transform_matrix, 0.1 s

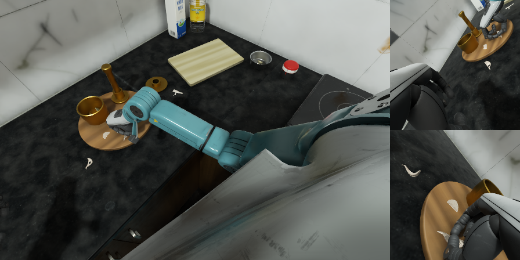R 534 -56 11, 5 3 -100, 82 57 5, 0, tips 17 37 105, 19 50 107, 7 44 69. L 395 257 121, 16 -7 -98, -88 43 -18, 18, tips 17 -24 106, 17 -70 108, 6 -44 74. Base. Head -37 57. Camera 106 -42 583, 43 -32 -84, -60 -80 0
right matrix: -0.570 0.820 0.046 0.534 0.822 0.570 0.026 -0.056 -0.005 0.052 -0.999 0.011; gripper: 0.000; thumb: 0.017 0.037 0.105; index: 0.019 0.050 0.107; middle: 0.007 0.044 0.069
left matrix: -0.440 -0.884 0.159 0.395 -0.898 0.434 -0.074 0.257 -0.004 -0.175 -0.984 0.121; gripper: 0.018; thumb: 0.017 -0.024 0.106; index: 0.017 -0.070 0.108; middle: 0.006 -0.044 0.074
base: 0.000 0.000 0.000
head: -0.644 1.001

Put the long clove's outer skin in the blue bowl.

right matrix: -0.570 0.820 0.048 0.534 0.822 0.569 0.027 -0.056 -0.005 0.054 -0.999 0.019; thumb: 0.018 0.038 0.105; index: 0.019 0.049 0.107; middle: 0.006 0.044 0.069
left matrix: -0.440 -0.884 0.159 0.395 -0.898 0.434 -0.073 0.257 -0.004 -0.175 -0.985 0.121; thumb: 0.017 -0.024 0.107; index: 0.017 -0.069 0.107; middle: 0.006 -0.044 0.073
